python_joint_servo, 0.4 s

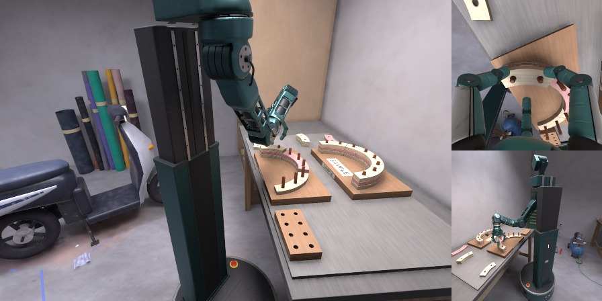R joints -92 31 88 40 -104 120, -1 468 138, 0 0 -100, 98 -22 0, 71, tips 0 -42 151, 36 21 152, -41 23 152. Torso joints 727. Base. Camera 449 -486 573, -56 70 -43, 79 61 -5
arm.servo_j([-1.600, 0.549, 1.543, 0.695, -1.820, 2.089])
arm.gripper.move(0.071)
arm.move_thumb(0.000, -0.042, 0.151)
arm.move_index(0.036, 0.021, 0.152)
arm.move_middle(-0.041, 0.023, 0.152)
torso.move(0.727)
base.move(0.000, 0.000, 0.000)

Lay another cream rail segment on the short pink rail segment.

arm.servo_j([-1.600, 0.579, 1.578, 0.707, -1.872, 2.134])
arm.gripper.move(0.073)
arm.move_thumb(0.000, -0.045, 0.153)
arm.move_index(0.038, 0.022, 0.152)
arm.move_middle(-0.039, 0.022, 0.153)
